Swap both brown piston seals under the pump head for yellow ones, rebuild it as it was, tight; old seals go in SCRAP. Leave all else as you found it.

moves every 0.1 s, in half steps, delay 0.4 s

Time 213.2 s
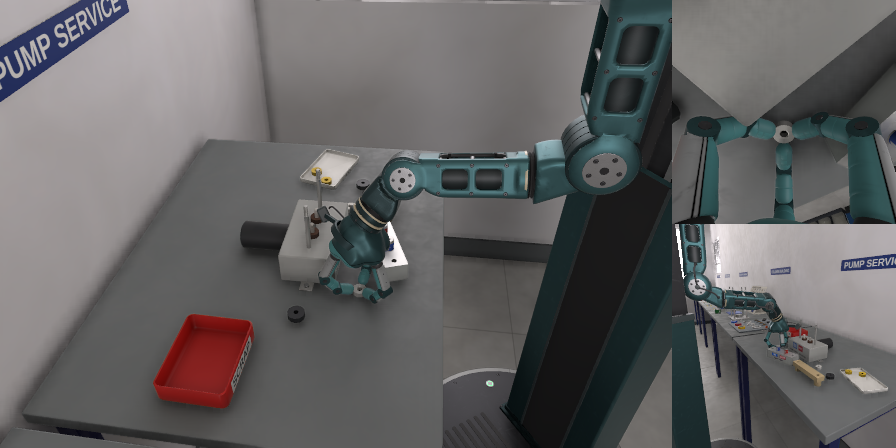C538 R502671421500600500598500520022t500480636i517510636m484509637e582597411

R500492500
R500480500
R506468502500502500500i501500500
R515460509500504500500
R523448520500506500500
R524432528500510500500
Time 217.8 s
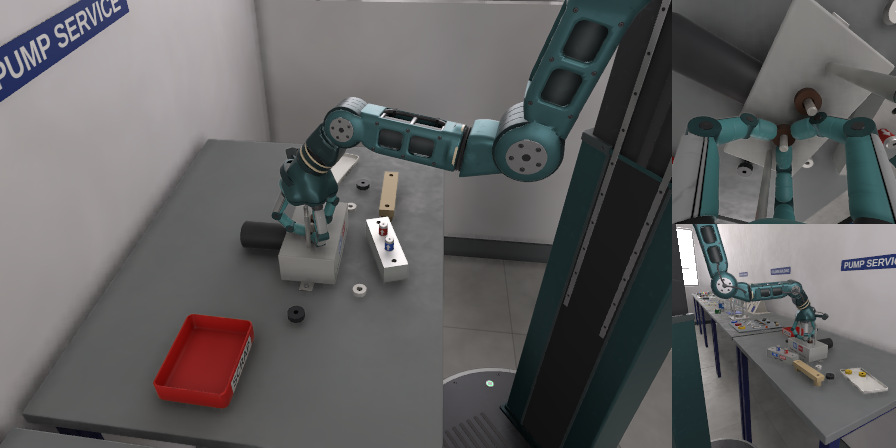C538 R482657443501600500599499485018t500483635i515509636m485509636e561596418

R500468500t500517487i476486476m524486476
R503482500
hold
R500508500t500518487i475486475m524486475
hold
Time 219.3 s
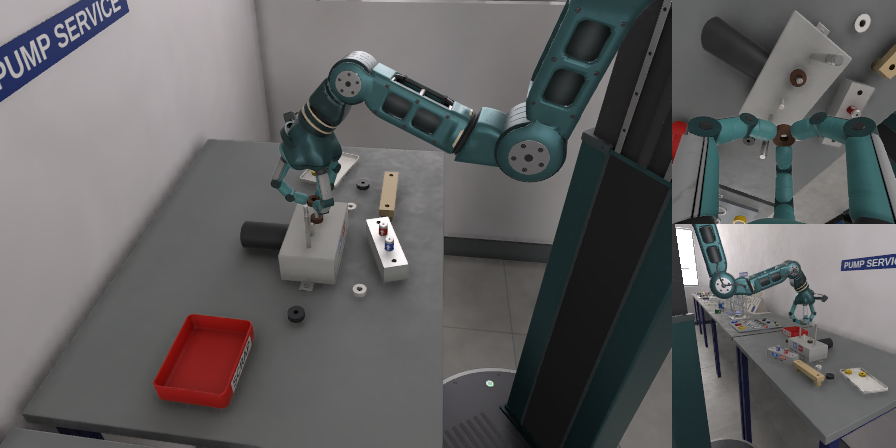C538 R484636441499600500600501492018t500482635i515509636m485509636e562596418

R463470411498470499500i488492489m512492490
R453490411498468499500i488493490
R446506413500468500500
R442518415500470500500
R439524418500470500500
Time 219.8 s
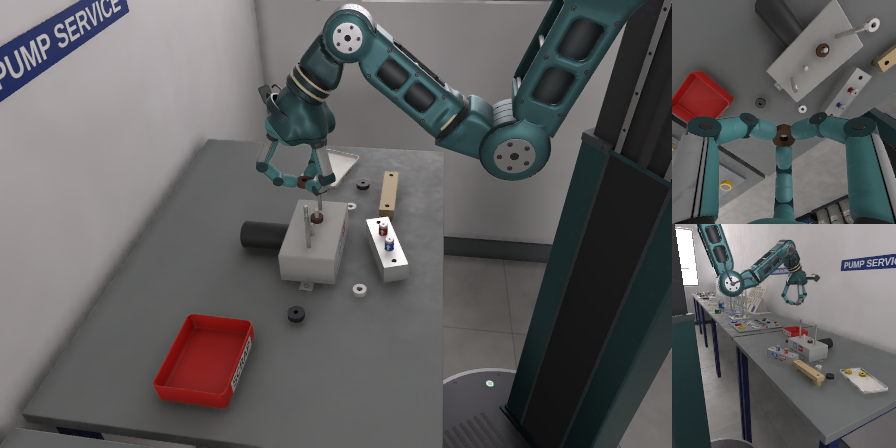C538 R480618424499600500599501516018t500482635i515509636m485509636e555595417

R436526423499470502500
R432528425497472500500
R429528428497474500500t500506497m511493491
R427528431499478502500m511493490
R431522442500482503500m511493491
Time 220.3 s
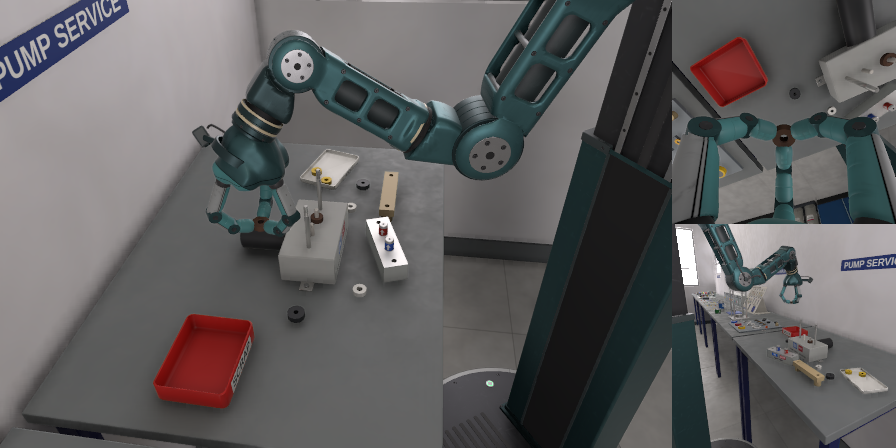C538 R466621401500600501590499544018t500482635i515509636m485509636e543591412

R439516451499486502500m511493491
R453510466498490503500m511493491
R466504479
R483500489499498502500
hold
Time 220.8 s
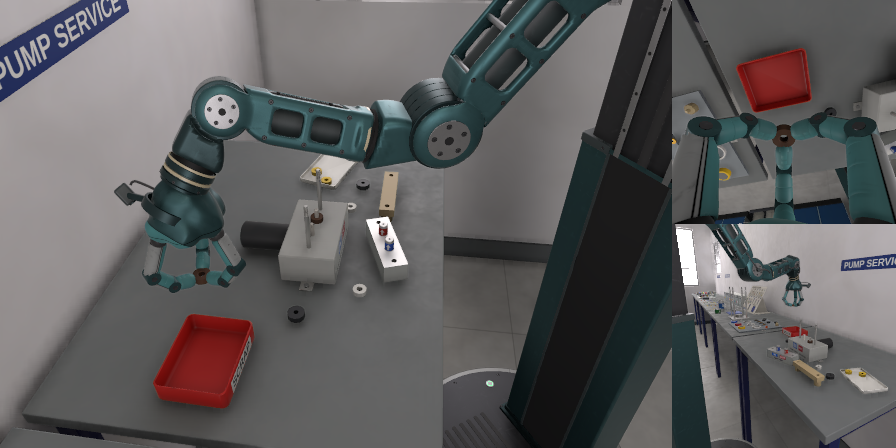C538 R447628383501600501579499562018t500482635i515509636m485509636e527581405

hold
R500502503
R499508502e502508501
R500520500e500520500
R500534500e500534500
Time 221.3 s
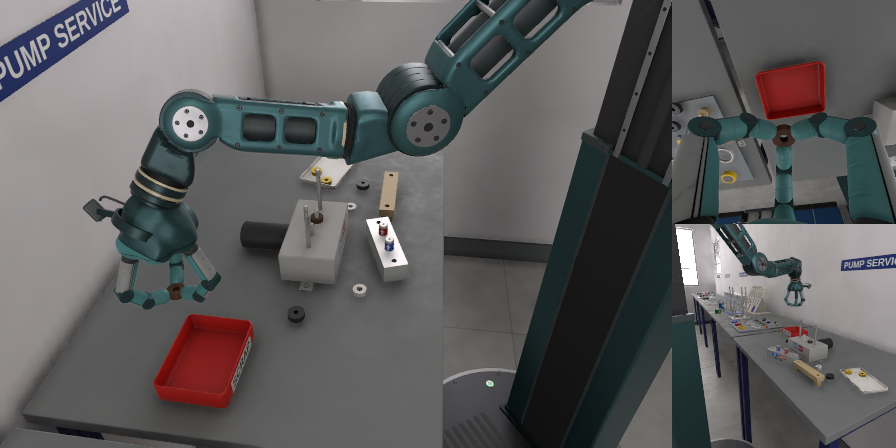C538 R441628379500600500576500565018t500482635i515509636m485509636e519575402

R500548500e500542500
R500554500e500544500
R500548500e500544500
R500544500e500544500
R500544500e500544500
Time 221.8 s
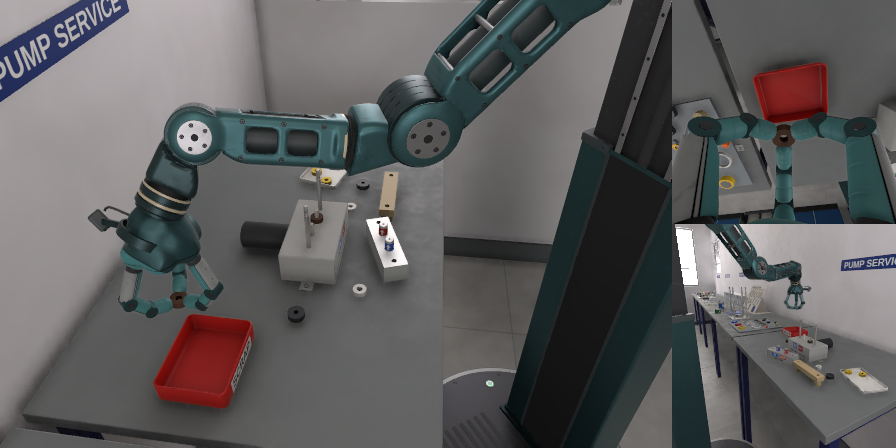C538 R441634379500600500576500565018t500482635i515509636m485509636e520579402

R500542500e500544500
R500542500i489492490m511492491e500544500
R500542500e500544500
R500542500e500544500
R500538500e500544500
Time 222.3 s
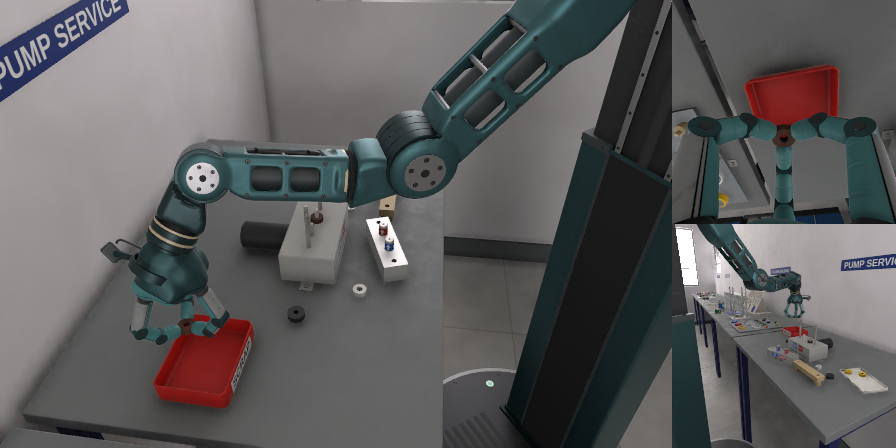C538 R441647379500600500576500565018t500482635i515509636m485509636e520591402

R500526500i489492490m511492491e500538500
R500512500i489492490m511492491e500522500
Ri489492490m511492491
Ri489492490m511492491
Ri489492490m511492491
